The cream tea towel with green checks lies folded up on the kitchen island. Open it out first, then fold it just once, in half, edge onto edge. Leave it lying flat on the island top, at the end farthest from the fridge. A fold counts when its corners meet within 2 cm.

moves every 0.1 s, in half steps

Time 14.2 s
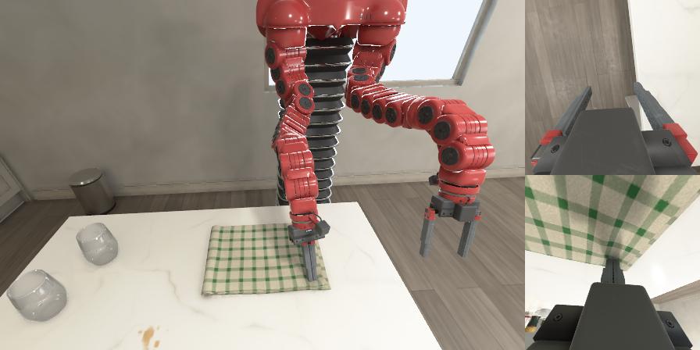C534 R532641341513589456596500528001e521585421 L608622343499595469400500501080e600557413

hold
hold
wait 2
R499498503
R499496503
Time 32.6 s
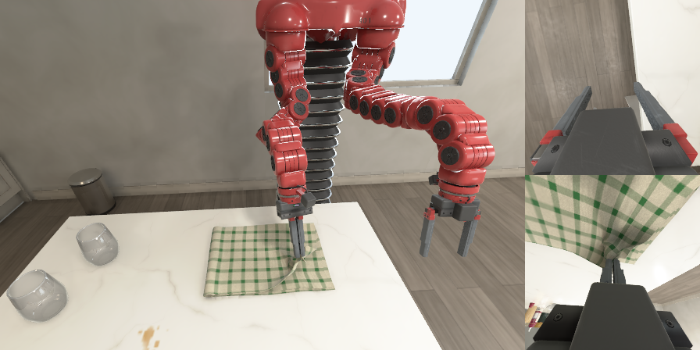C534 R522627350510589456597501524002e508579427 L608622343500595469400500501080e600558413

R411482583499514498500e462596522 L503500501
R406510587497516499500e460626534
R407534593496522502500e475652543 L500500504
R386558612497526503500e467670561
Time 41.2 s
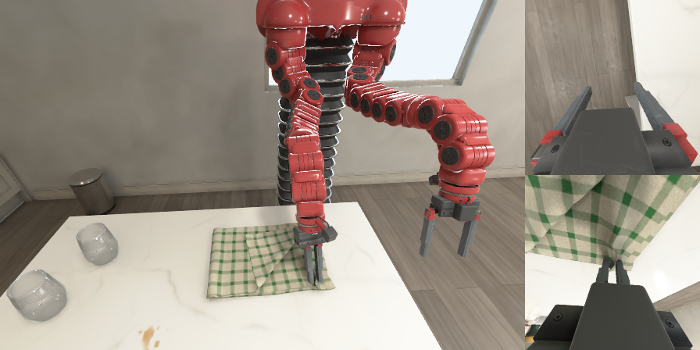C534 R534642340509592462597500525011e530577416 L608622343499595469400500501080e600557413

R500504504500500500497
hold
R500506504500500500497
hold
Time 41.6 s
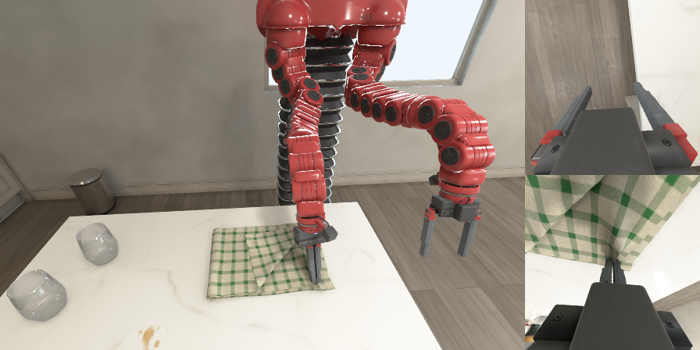C534 R534642340510592461597500525003e530578416 L608622343499595469400500501080e600557413

R499504503
hold
R499504503503500501497
hold
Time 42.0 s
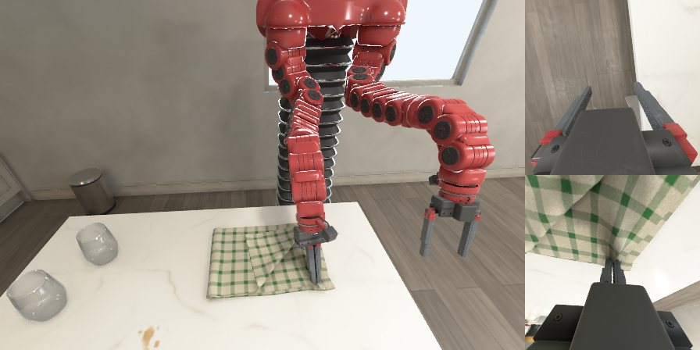C534 R534642340510592462597500525002e530578416 L608622343499595469400500501080e600557413

hold
R499504503500500500505
hold
hold
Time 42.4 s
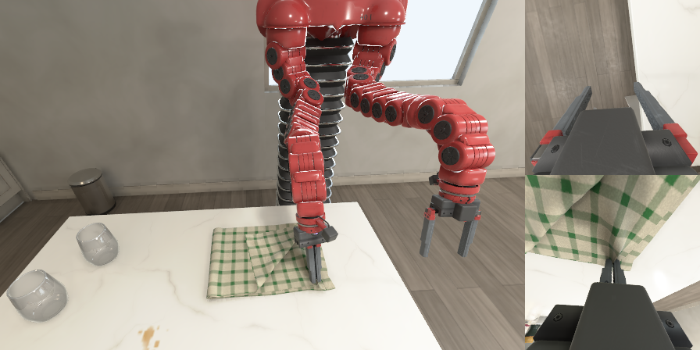C534 R534642340510592462597500525002e530577416 L608622343499595469400500501080e600557413

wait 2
R492478506500500500490e509474496 L500498500500498500460
R483448505e507454495 L499498498500498500460
R472414501499496503500 L500498496499500498460
R464392496496490506500 L500498496
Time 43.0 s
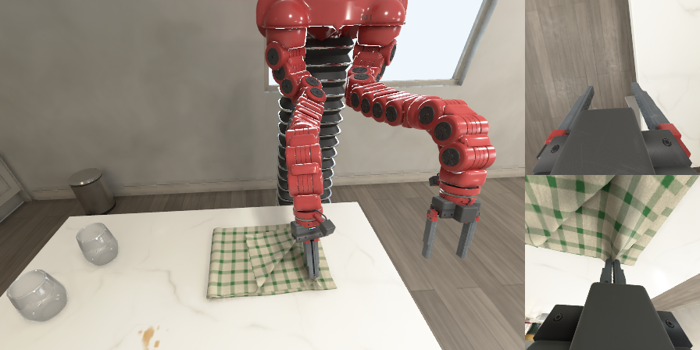C534 R532637340510592462597500525002e530572416 L608622342500595469400500500072e599556413

R452384488491482510500 L500498494497500499467
R439382484486474514500 L501498493
R431386481484468518500 L501498493
R427390481481462521500 L500496494
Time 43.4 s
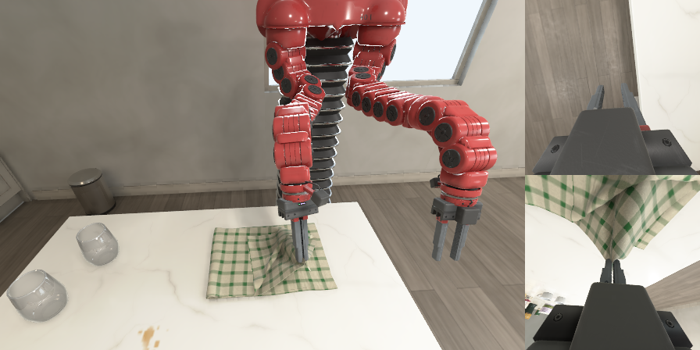C534 R522614337508590456592510538002e524563415 L609622340500595469400500500032e600556411

R418396484477456529500 L497496497
R409404490475450534500 L497496499498502501500
R402412498473440544500 L494500502494508500500
R394420501471432549500 L488502503489514500500
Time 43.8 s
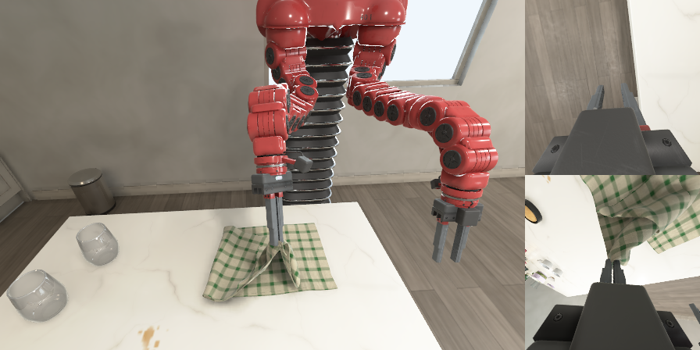C534 R506597334505584446572535560002e511559417 L608622339500595467400500502032e600556411

R389428505470426558500 L482506503484518502500
R384436507469426565500 L478508505481520501500
R383444510470426573500 L475506502477522503500e518558542
R382450512471428577500 L470504502476522504500e533570543
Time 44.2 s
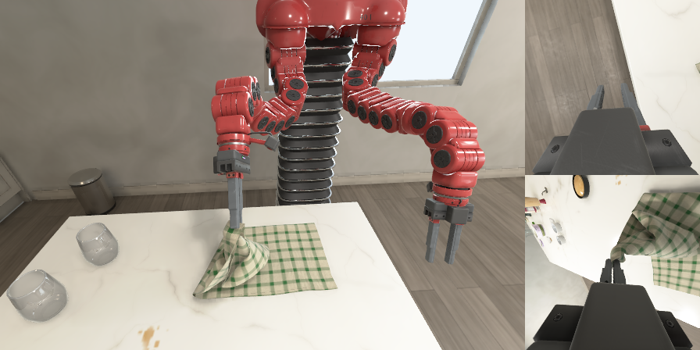C534 R486586335502574432521566572002e493561423 L604624339495591458401500514032e601564418

R382460512477434579500 L464506502476518504500e541576537
R380470513481442579500 L453506502478514505500e541572535
R382478514485450580500 L443510504481508506500e531568522
R388488516490458576500 L430510503483504507500e510558520
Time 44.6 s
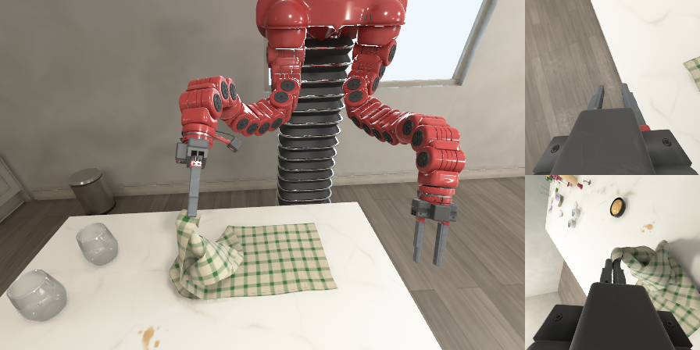C534 R464580336496564423462570560002e479563429 L596625339489584447403501522032e608577425

R391494519493464572500 L416510500483500507500
R395498518496470569500 L404508499484500504500
R404504518500476563500 L395506498484498504500
R414508518502480558500 L392506500486498504500
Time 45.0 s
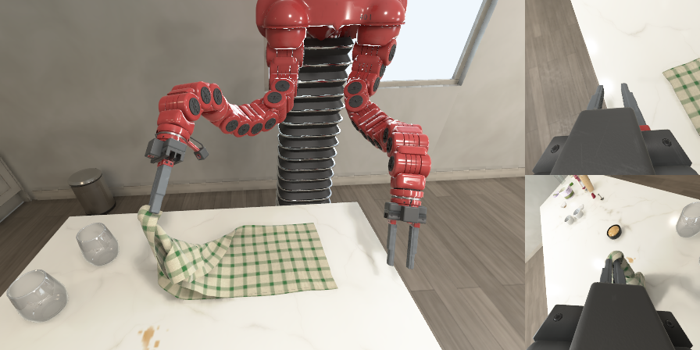C534 R445580339486558420426547547002e472566433 L580627339487578439403501522032e602584428

R425512518504486550500 L393506499488498503500
R432514519505490543500 L395504498488498503500
R440520518507492538500 L393504499490498502500
R445522519506494534500 L393502499490496502500
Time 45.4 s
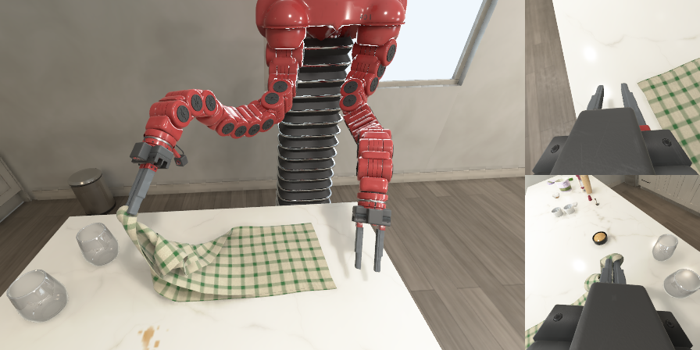C534 R432583342476555420412523542002e469569435 L561629338486574434402501521032e588586429

R449524517506498530500 L395500498493496503500
R453526517507500527500 L395502498494494502500e385474511
R458528518507502523500 L395502498494494500500e377462512
R463528515506502519500 L402504499494494500500e379450511
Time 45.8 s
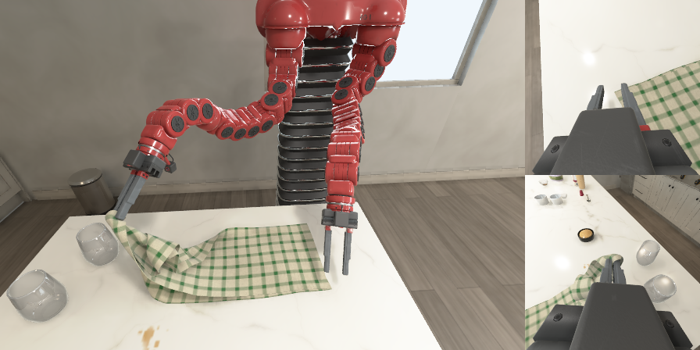C534 R423589344468554422409506542002e468573436 L541629336487571431402500518032e569583431

R477518512504502514500 L430502503e416462507
hold
R500498504
hold
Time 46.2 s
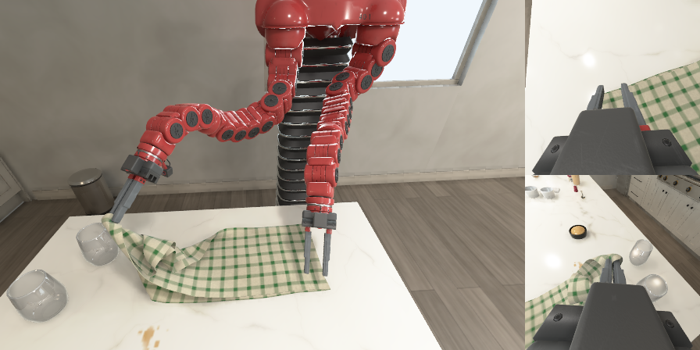C534 R419591345464553423409500542002e468575437 L532630337488570429401500517032e559579432

hold
hold
hold
R503496503
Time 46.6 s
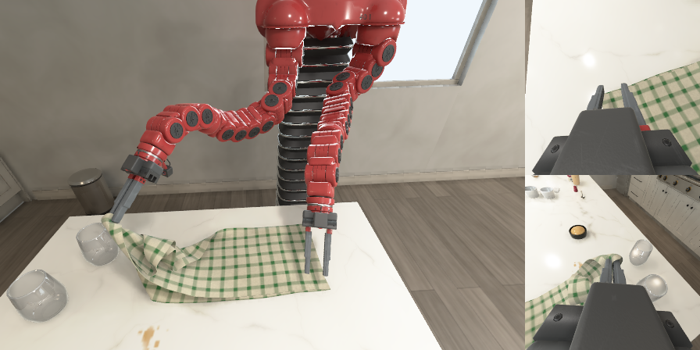C534 R419591345464553423409500542002e468575437 L532630337488570429401500517032e559579432

R505496502 L505494502
hold
hold
hold
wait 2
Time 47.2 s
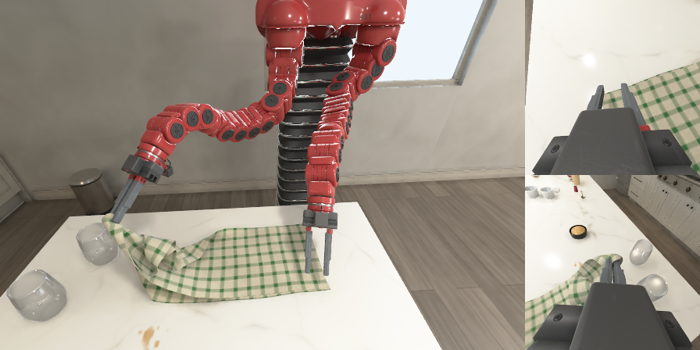C534 R419591345464553423409500542002e468575437 L532630336488570429401500517032e559579432

L502532510510494498510
L501560517518490497500
L496564517516492498500
L496542512
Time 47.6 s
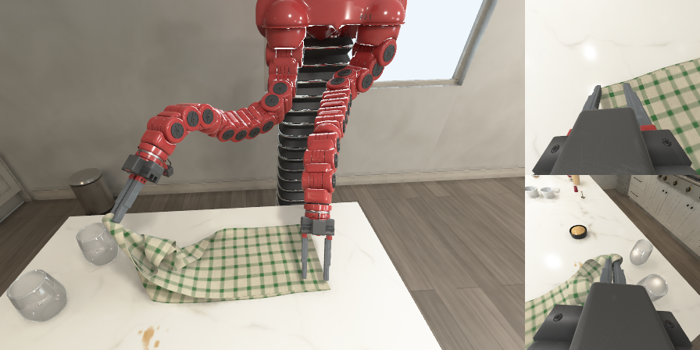C534 R419591345464553423409500542002e468575437 L532638338492575434401500512042e554575429

R503496501 L500520506503500501500
R503494503
hold
hold
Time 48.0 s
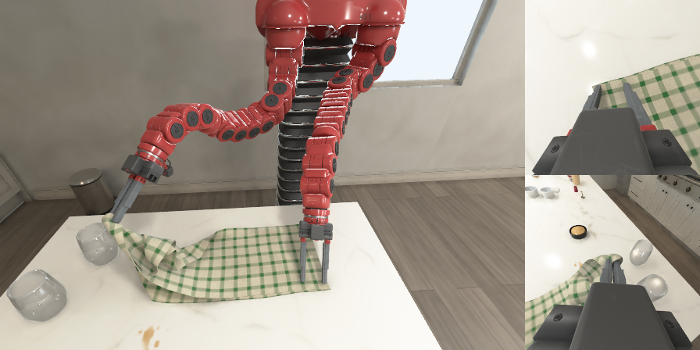C534 R420591345464553423409500542002e468575437 L532641338492576435401500512042e554575429

hold
hold
L503500503
L503502503
L503506503
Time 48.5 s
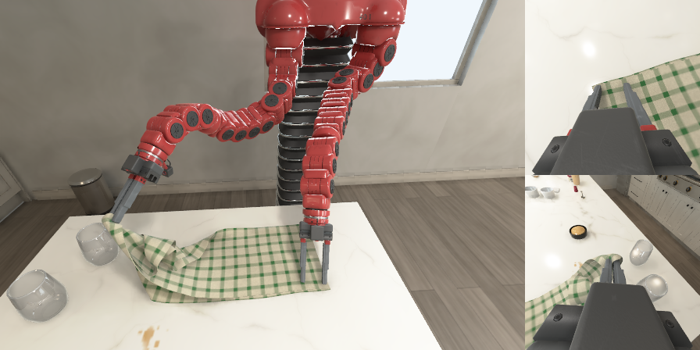C534 R419591345464553423409500542002e468575437 L532641338492576435401500512042e554575428

L502506506
R503496501 L502508506
hold
hold
hold
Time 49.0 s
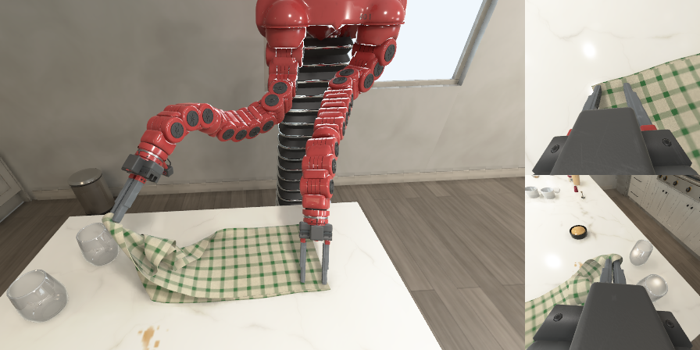C534 R420591345464553423409500542002e468575437 L532641338492575435401500512042e554576428

hold
L504506505502500499495
hold
hold
L504508505503500501495
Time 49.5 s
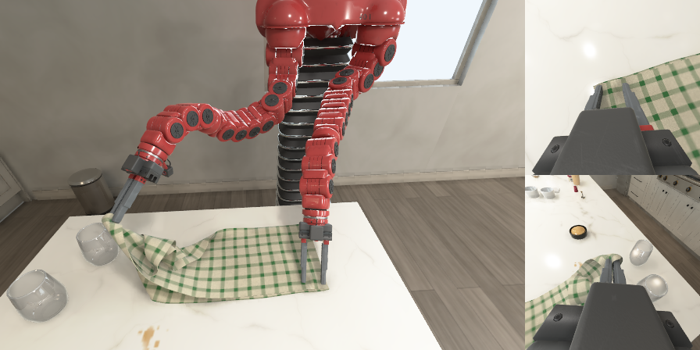C534 R419591345464553423409500542002e469575437 L532641338492575435401501512037e554576428

hold
L504506505503500501495
hold
L504508505502500499495
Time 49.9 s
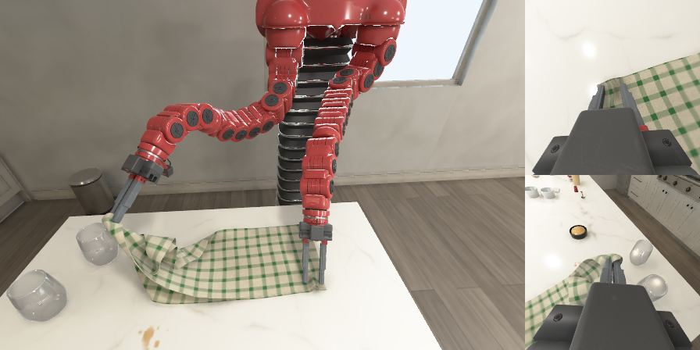C534 R420591345464553423409500542002e469575437 L532641338492575435401500513025e555576428

hold
L504506505502500499495
hold
L504506505503498501495
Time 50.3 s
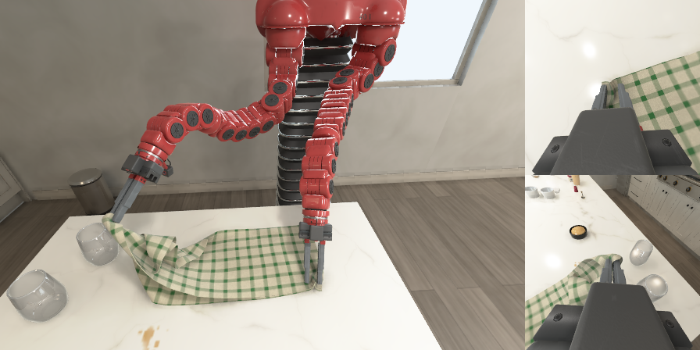C534 R420591345464553423409500542002e469575437 L532641338492575435401500513016e554576428

hold
L504506505503500501495
hold
L502506506502500499497
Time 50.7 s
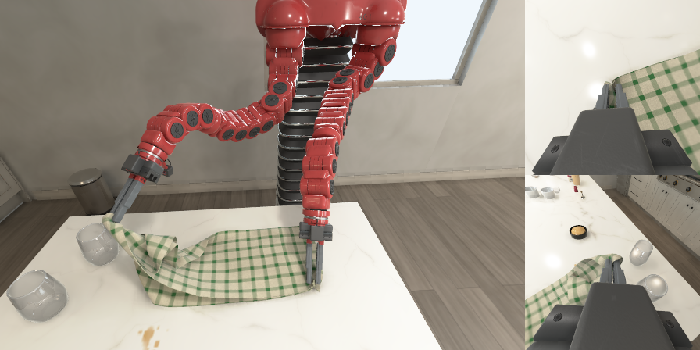C534 R420591345464553423409500542002e468575437 L532641338492576435401500512008e555576428

hold
L504506505502500499497
hold
hold
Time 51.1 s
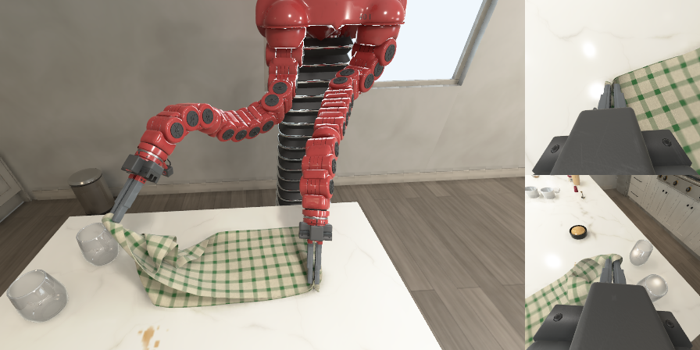C534 R419591345464553423409500542002e468575437 L532641338492576435401500512005e555576428

hold
hold
L505506507500500500505
hold
hold
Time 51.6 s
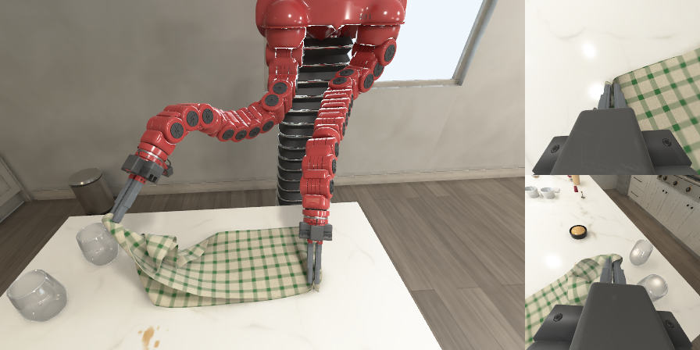C534 R420591345464553423409500542002e468575437 L532641338492575434401500513005e555576428

hold
L504506505502500499492
L504504505
hold
L504502505
hold
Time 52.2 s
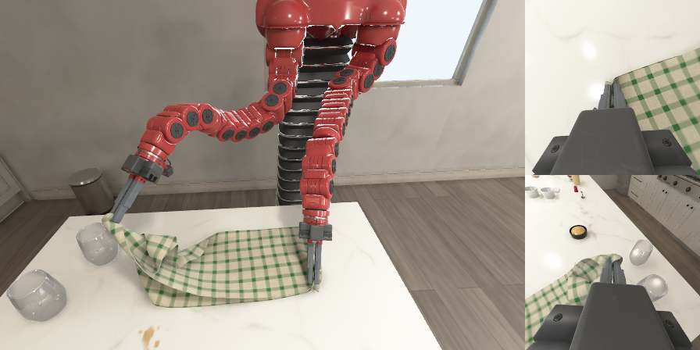C534 R419591345464553423409500542002e468575437 L532641338492575435401500513005e555576428

L504500505
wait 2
L504496505
L504496505503498501500
L504494505
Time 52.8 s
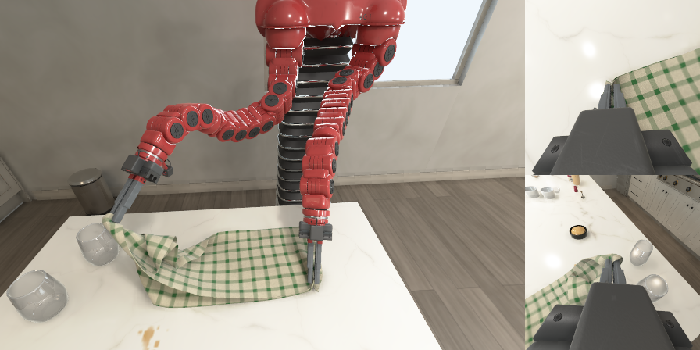C534 R419591345464553423409500542002e468575437 L532641338492576435401500512005e554576428

L504492505
L504484505
L502476504
L502470504
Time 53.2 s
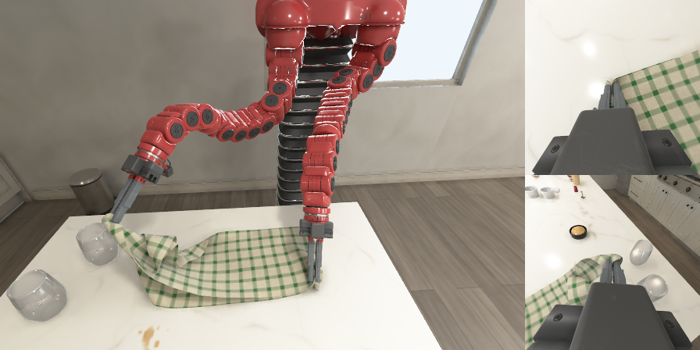C534 R419591345464553423409500542002e468575437 L532639338492576436401500512005e554574428

L502470504
hold
hold
L503494503
hold
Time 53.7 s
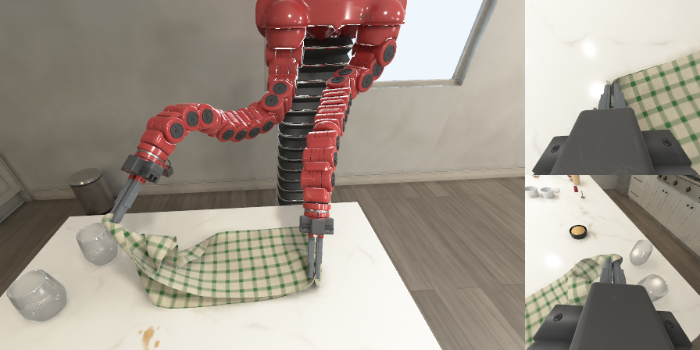C534 R420591345464553423409500542002e468575437 L532636338492576436401500512005e554573429

hold
hold
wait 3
L503512503
L503524503
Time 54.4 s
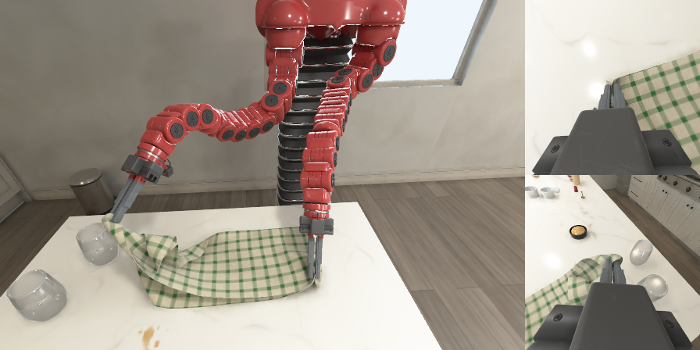C534 R419591345464553423409500542002e468575437 L532637338492576436401500512005e554573429

L504530505
L502524506
L502514506
hold
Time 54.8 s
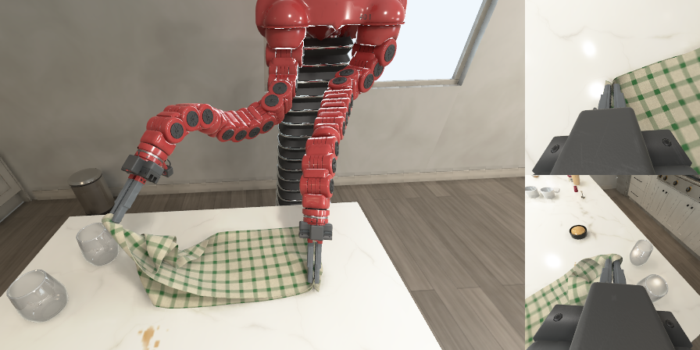C534 R419591345464553423409500542002e468575437 L532641338492576436401500512005e554576428

L503500503
hold
hold
L503498503500502500538
hold
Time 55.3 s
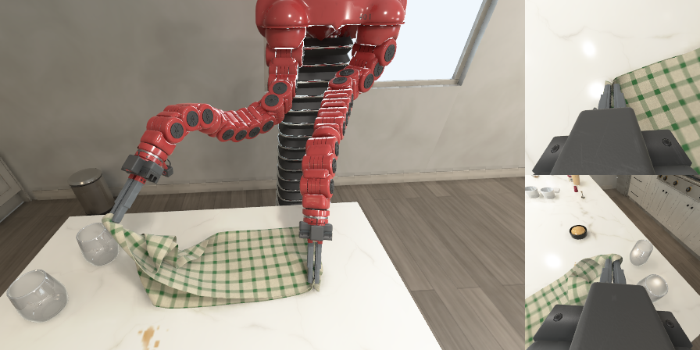C534 R419591345464553423409500542002e468575437 L532641338492576436401500512005e555575428

hold
hold
hold
hold
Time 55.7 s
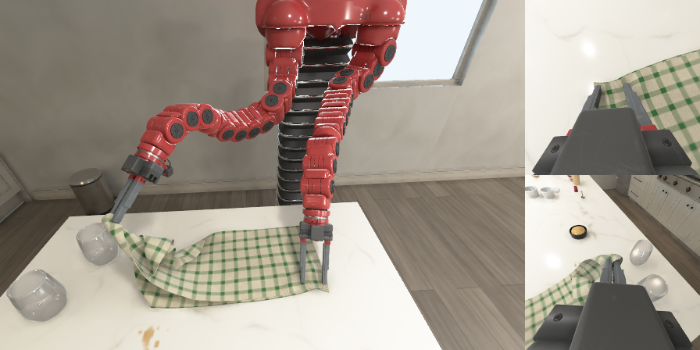C534 R419591345464553423409500542002e468575437 L532641338492576436401500513042e555575428

hold
L504500505
hold
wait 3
L503502503
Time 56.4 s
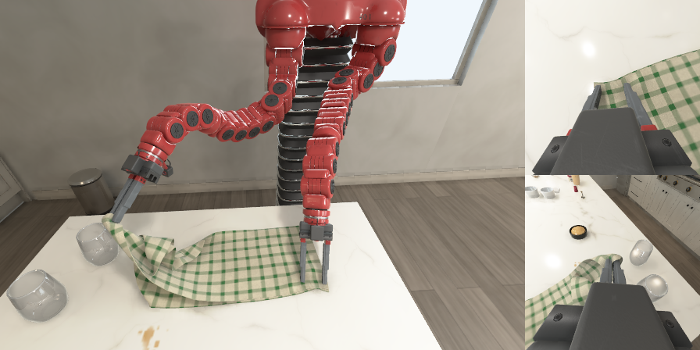C534 R419591345464553423409500542002e468575437 L532641338492576435401500513042e555576428

hold
hold
hold
L503492503
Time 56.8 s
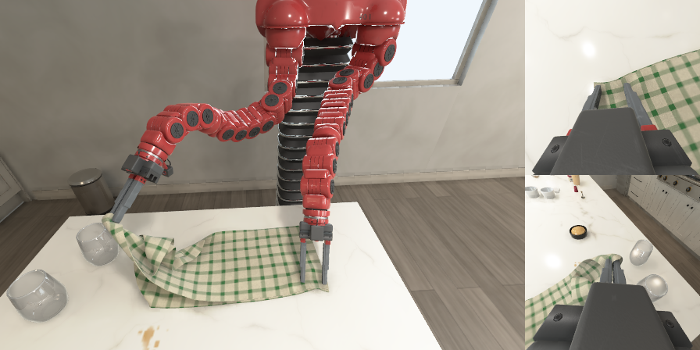C534 R419591345464553423409500542002e468575437 L532641338492576435401500513042e555576428

L502486504
L502480504
L500476504
L496474502
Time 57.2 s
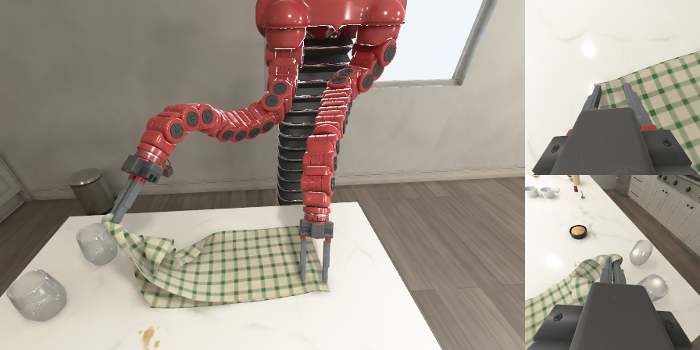C534 R420591345464553423409500542002e468575437 L532639338492576436401500513043e555575429

L493474499500498500500
L495480498
hold
hold
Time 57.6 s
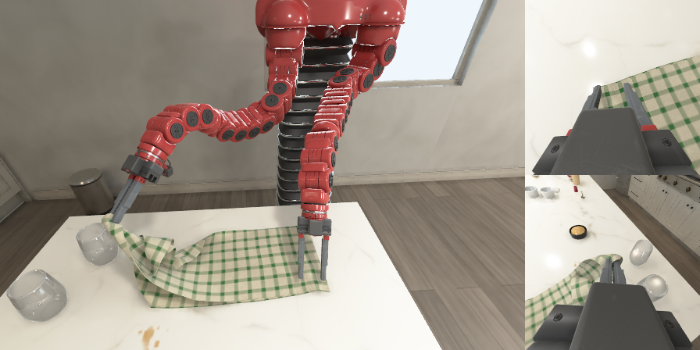C534 R419591345464553423409500542002e468575437 L530636338492576436401500512043e553572428

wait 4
L504498505
hold
hold
hold
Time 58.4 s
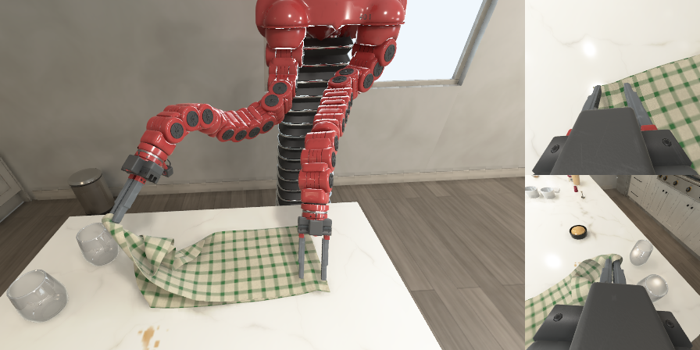C534 R419591345464553423409500542002e468575437 L531636338492576436401500512043e554573428

L493496505498500501490
L487498505
L481502506
L483506505
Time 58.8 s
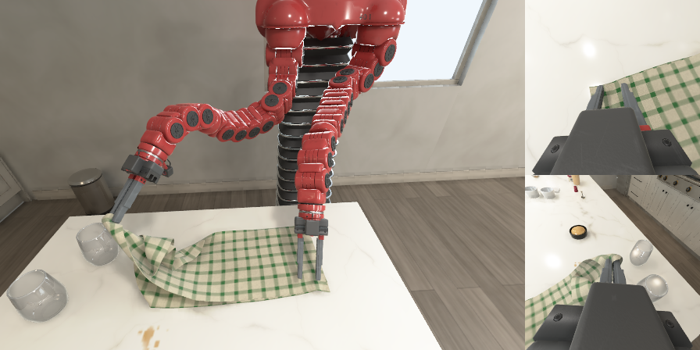C534 R420591345464553423409500542002e468575437 L528637338492576435401500512033e553573428

L487510505
L495512504
L500514504
L502512504499502503500
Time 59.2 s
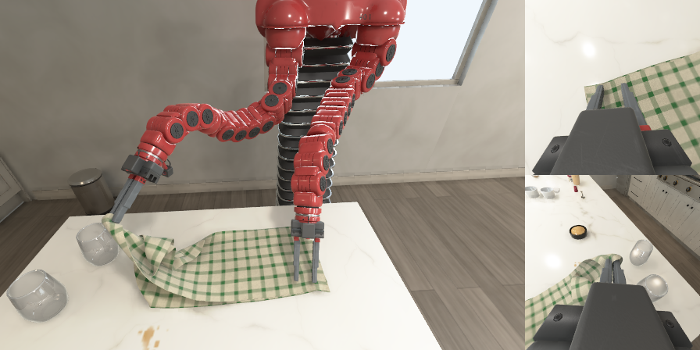C534 R419591345464553423409500542002e468575437 L526639338492576435401500512033e552574427

L502508504
hold
L502496504500500500500
hold
